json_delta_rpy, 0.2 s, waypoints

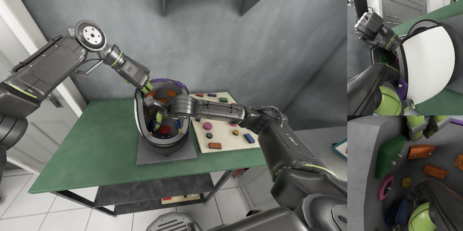R 490 -27 111, 5 44 -90, 100 -8 1, 30, tips 15 15 124, 15 76 125, 6 45 62, -10 43 56, -22 42 51. L 557 -2 257, 59 -21 -78, 63 72 28, 15, tips 14 -32 124, 23 -62 125, 4 -61 125, -10 -43 56, -22 -42 51. Base. Camera 106 -20 505, 71 -18 -68, -24 -97 0

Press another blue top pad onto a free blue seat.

{"right": {"position": {"x": -1.3, "y": 1.1, "z": -0.7}, "rotation": {"roll": 0.4, "pitch": 1.0, "yaw": -2.3}, "grip": 0.16, "thumb": {"thumb_x": 1.7, "thumb_y": 22.0, "thumb_z": -4.0}, "index": {"index_x": 2.2, "index_y": -21.4, "index_z": -5.0}, "middle": {"middle_x": 0.0, "middle_y": 0.0, "middle_z": -0.1}, "ring": {"ring_x": -0.2, "ring_y": 0.3, "ring_z": -0.2}, "little": {"little_x": 0.4, "little_y": 0.0, "little_z": 0.0}}, "left": {"position": {"x": -2.7, "y": -2.3, "z": -1.2}, "rotation": {"roll": 0.1, "pitch": 0.0, "yaw": -0.5}, "grip": 0.01, "thumb": {"thumb_x": 7.4, "thumb_y": -50.9, "thumb_z": -34.0}, "index": {"index_x": -3.3, "index_y": 25.0, "index_z": -12.0}, "middle": {"middle_x": 1.0, "middle_y": 23.2, "middle_z": -12.7}, "ring": {"ring_x": -0.3, "ring_y": 0.6, "ring_z": 0.3}, "little": {"little_x": 0.3, "little_y": 0.0, "little_z": -0.1}}, "base": {"forward": 0.1, "left": 0.0, "turn_left": 0.0}}
